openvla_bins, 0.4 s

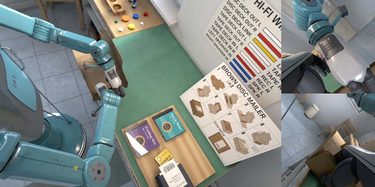R -191 9 920, -3 30 95, -48 -84 25, 4, tips 15 40 123, 20 59 125, 4 59 125. L -124 -13 886, 1 49 87, -60 -69 40, 57, tips 14 -9 124, 21 -82 125, 4 -82 125. Base. Camera 1660, 14 -43 -89

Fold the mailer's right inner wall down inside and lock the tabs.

128 128 128 128 128 128 0 128 128 128 128 128 128 128 128 128 128 126 124 128 128 128 145 128 127 128 128 128 128 128 128 128 128 128 128
